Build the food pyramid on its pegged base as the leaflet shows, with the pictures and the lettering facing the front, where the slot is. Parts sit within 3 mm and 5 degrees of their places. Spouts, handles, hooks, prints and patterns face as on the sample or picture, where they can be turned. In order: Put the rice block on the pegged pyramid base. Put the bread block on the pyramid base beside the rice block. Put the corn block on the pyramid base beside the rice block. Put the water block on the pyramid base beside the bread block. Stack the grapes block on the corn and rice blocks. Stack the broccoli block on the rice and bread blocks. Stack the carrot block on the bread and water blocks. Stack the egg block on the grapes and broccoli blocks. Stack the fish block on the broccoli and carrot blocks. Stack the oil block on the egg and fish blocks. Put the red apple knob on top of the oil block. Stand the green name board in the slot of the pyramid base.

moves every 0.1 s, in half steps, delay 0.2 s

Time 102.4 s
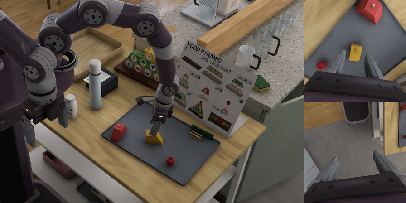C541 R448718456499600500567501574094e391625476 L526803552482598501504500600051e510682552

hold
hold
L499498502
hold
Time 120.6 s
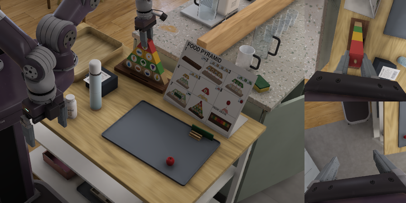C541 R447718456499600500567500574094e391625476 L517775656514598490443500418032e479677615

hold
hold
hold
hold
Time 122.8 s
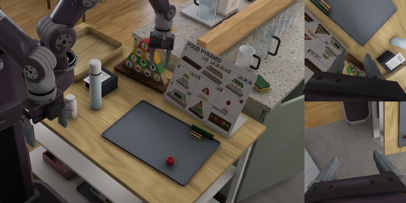C541 R447718456499600500567501574094e391625476 L530766601498600491402499521050e494656582

L515534408502560497500
L514536410502560497500
L515538411502560497500
L515538411500560496500
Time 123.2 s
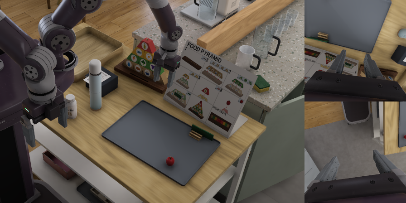C541 R447718456499600500567501574094e391625476 L533773583495600494418499557050e499658573

L513538411500560496500
L513540411500560496500
L513542411500560496500
L513544411500560496500
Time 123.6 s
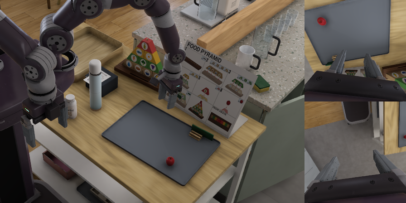C541 R448718456499600500567501574094e391625476 L537783561496600499457499590050e506666557

L511546410499560494500
L512548409499558494500
L513550407498546496500
L512552409498532496500
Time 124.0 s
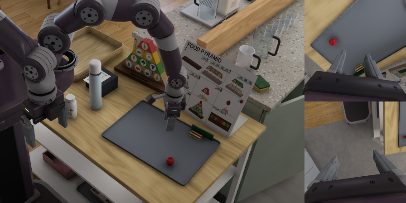C541 R448718456499600500567501574094e391625476 L540793541498600501502499600050e510675542

L508546430498518496500
L504538455
L501522479498500499500
hold
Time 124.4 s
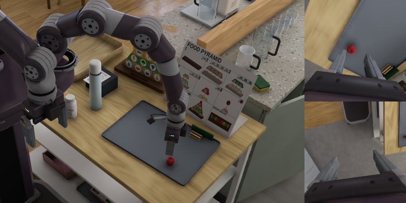C541 R448718456499600500567501574094e391625476 L542803525500600501523499597050e511684533

hold
hold
hold
hold
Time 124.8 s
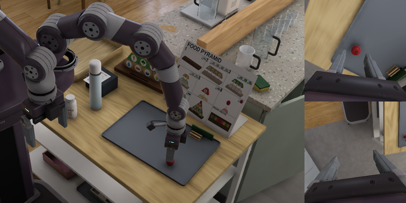C541 R447718456499600500567501574094e391625476 L543806523500600500523500597050e511687531

L499512502
L500528504
L501538503
L499542502
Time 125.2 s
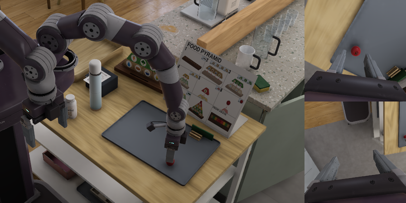C541 R447718456499600500567500574094e391625476 L543809523500600500523500597050e512690532

L497538501
L497528501
L497514501
hold
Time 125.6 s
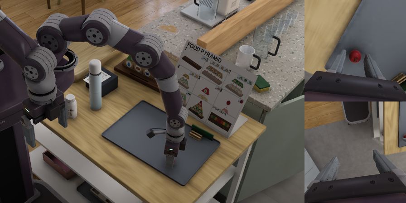C541 R448718456499600500567501574094e391625476 L543817523500600500523500597050e512697532

hold
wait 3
L497496498
hold
hold
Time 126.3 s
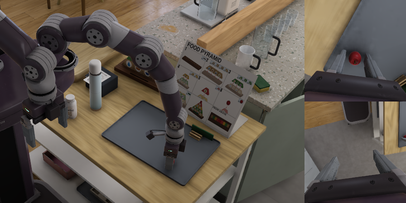C541 R448718456499600500567501574094e391625476 L543818523500600500523500597050e512699531

L497498501
hold
L497498501500500500475
hold
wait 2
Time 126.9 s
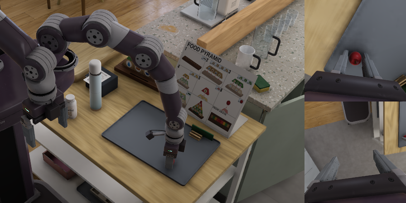C541 R448718456499600500567501574094e391625476 L543818523500600500523500597031e512699531

hold
L497498501500500500494
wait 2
L497474512
L494450529
L487432555
L480426582
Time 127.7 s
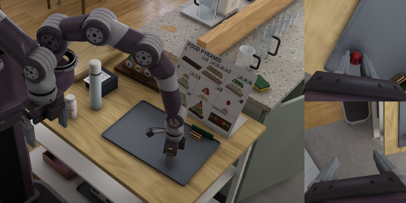C541 R448718456499600500567501574094e391625476 L543813526501600500523500597031e512693534

L478426599500498500500
L477432608502492501500
L478438611502478501500
L477444613502464501500
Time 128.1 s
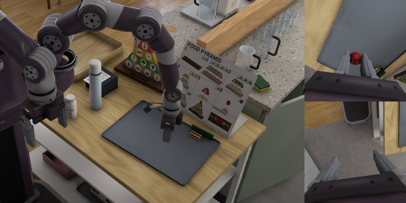C541 R447718456499600500567500574094e391625476 L538798547501600499521500598031e510677548

L476448615502456501500
L475448616502454501500
L476450619502452501500
L476454619502450501500
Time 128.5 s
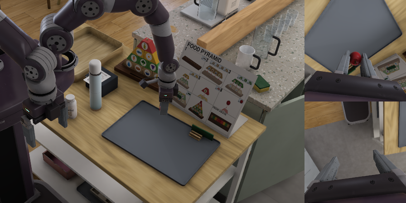C541 R448718456499600500567500574094e391625476 L533787571501600499491501600031e504667565

L476454619502450501500
L476456619502452501500
L477456620502452501500
L476458622502450501500
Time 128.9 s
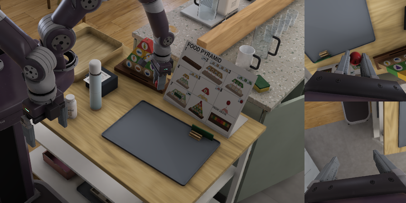C541 R447718456499600500567500574094e391625476 L529778594501600499460501591031e498662577

L476460622502450501500
L476460622502452501500
L475460621502460501500
L476462622502470501500
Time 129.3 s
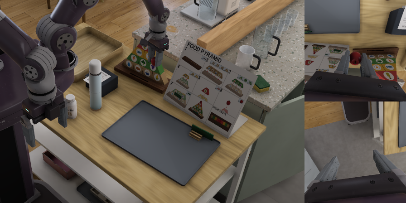C541 R447718456499600500567500574094e391625476 L524769623500600499427501568031e488659594

L477468620502482501500
L477474613
L482490590
L488504561
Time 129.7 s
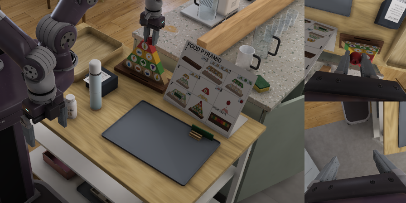C541 R447718456499600500567500574094e391625476 L519762646500600499418500557031e484663603

L494504529
L497500508
hold
hold
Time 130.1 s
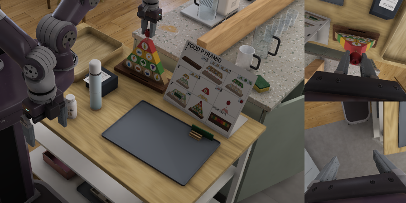C541 R447717456499600500567500574094e391625476 L517763657500600500417500557031e482669609

hold
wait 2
L501498498
hold
hold
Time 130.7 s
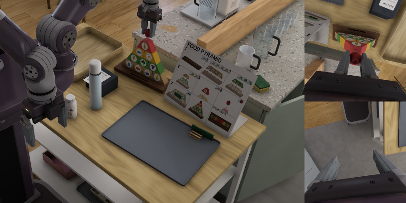C541 R447717456499600500567501574094e391625476 L517763657500600500417500556031e482669609

hold
L493502496498500499500
L492508495497500501500
L493510496
L497508498
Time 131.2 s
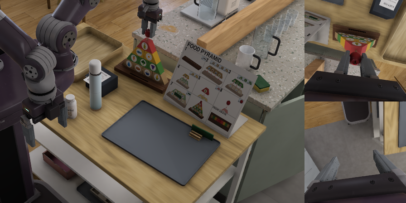C541 R447718456499600500567501574094e391625476 L517763657500600499418500557031e482670610

L497508498
L498510499
L499510497
L499510497
